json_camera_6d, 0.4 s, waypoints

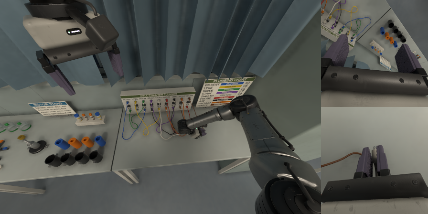R 294 179 743, 86 31 39, 4 74 -67, 12. L -144 -67 234, 0 67 74, -76 48 -44, 94. Base. Camera 725, 0 -67 -74
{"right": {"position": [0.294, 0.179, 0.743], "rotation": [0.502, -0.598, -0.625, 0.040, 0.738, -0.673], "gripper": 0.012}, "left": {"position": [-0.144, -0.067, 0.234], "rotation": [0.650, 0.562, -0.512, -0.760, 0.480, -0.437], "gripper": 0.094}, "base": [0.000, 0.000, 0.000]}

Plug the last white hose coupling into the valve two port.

{"right": {"position": [0.162, 0.109, 0.725], "rotation": [0.465, -0.727, -0.506, 0.385, 0.680, -0.624], "gripper": 0.000}, "left": {"position": [-0.144, -0.067, 0.234], "rotation": [0.649, 0.563, -0.512, -0.760, 0.480, -0.438], "gripper": 0.094}, "base": [0.000, 0.000, 0.000]}
